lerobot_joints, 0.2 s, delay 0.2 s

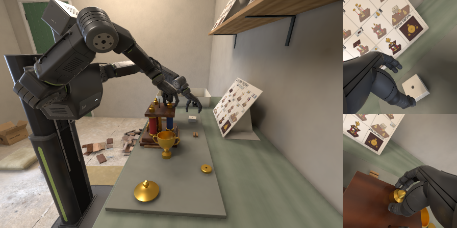R joints 130 4 -123 100 90 -69 110, 514 18 195, -1 0 -100, 94 -34 -1, 32, tips 13 17 104, 20 62 105, 5 61 105, -9 34 50, -18 34 45. L joints 105 44 -124 82 86 -34 37, 646 239 82, -1 -8 -100, -99 16 0, 63, tips 12 -1 105, 20 -77 105, 5 -77 106, -8 -34 56, -18 -33 50. Torso joints 672. Base. Camera 567 -709 440, -6 93 -37, 100 6 0
{"right_j1.pos": 129.6, "right_j2.pos": 4.5, "right_j3.pos": -122.6, "right_j4.pos": 99.9, "right_j5.pos": 90.0, "right_j6.pos": -69.1, "right_j7.pos": 109.9, "right_grip.pos": 40, "right_thumb_x.pos": 12.6, "right_thumb_y.pos": 16.9, "right_thumb_z.pos": 104.5, "right_index_x.pos": 20.0, "right_index_y.pos": 62.1, "right_index_z.pos": 105.3, "right_middle_x.pos": 4.6, "right_middle_y.pos": 61.4, "right_middle_z.pos": 104.7, "right_ring_x.pos": -8.6, "right_ring_y.pos": 34.4, "right_ring_z.pos": 49.6, "right_little_x.pos": -18.1, "right_little_y.pos": 33.8, "right_little_z.pos": 44.9, "left_j1.pos": 104.7, "left_j2.pos": 43.7, "left_j3.pos": -123.6, "left_j4.pos": 82.2, "left_j5.pos": 85.9, "left_j6.pos": -33.9, "left_j7.pos": 37.1, "left_grip.pos": 79, "left_thumb_x.pos": 12.5, "left_thumb_y.pos": -1.2, "left_thumb_z.pos": 104.7, "left_index_x.pos": 19.6, "left_index_y.pos": -77.3, "left_index_z.pos": 105.4, "left_middle_x.pos": 4.9, "left_middle_y.pos": -77.2, "left_middle_z.pos": 105.6, "left_ring_x.pos": -8.0, "left_ring_y.pos": -34.0, "left_ring_z.pos": 55.6, "left_little_x.pos": -18.1, "left_little_y.pos": -33.0, "left_little_z.pos": 49.8, "t1.pos": 671.8, "forward.pos": 0.0, "left.pos": 0.0, "turn_left.pos": 0.0}

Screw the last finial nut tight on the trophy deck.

{"right_j1.pos": 117.5, "right_j2.pos": 25.8, "right_j3.pos": -112.3, "right_j4.pos": 104.5, "right_j5.pos": 89.3, "right_j6.pos": -44.3, "right_j7.pos": 39.4, "right_grip.pos": 38, "right_thumb_x.pos": 12.7, "right_thumb_y.pos": 17.9, "right_thumb_z.pos": 104.5, "right_index_x.pos": 20.1, "right_index_y.pos": 61.2, "right_index_z.pos": 105.8, "right_middle_x.pos": 5.7, "right_middle_y.pos": 60.8, "right_middle_z.pos": 105.3, "right_ring_x.pos": -8.6, "right_ring_y.pos": 34.2, "right_ring_z.pos": 54.3, "right_little_x.pos": -18.4, "right_little_y.pos": 33.6, "right_little_z.pos": 46.6, "left_j1.pos": 104.6, "left_j2.pos": 43.7, "left_j3.pos": -123.6, "left_j4.pos": 82.2, "left_j5.pos": 85.9, "left_j6.pos": -33.8, "left_j7.pos": 37.0, "left_grip.pos": 78, "left_thumb_x.pos": 12.5, "left_thumb_y.pos": -1.3, "left_thumb_z.pos": 104.7, "left_index_x.pos": 19.6, "left_index_y.pos": -77.5, "left_index_z.pos": 105.4, "left_middle_x.pos": 4.9, "left_middle_y.pos": -76.6, "left_middle_z.pos": 105.6, "left_ring_x.pos": -8.0, "left_ring_y.pos": -34.0, "left_ring_z.pos": 54.8, "left_little_x.pos": -17.3, "left_little_y.pos": -33.3, "left_little_z.pos": 49.8, "t1.pos": 672.2, "forward.pos": 0.1, "left.pos": -0.2, "turn_left.pos": 0.0}
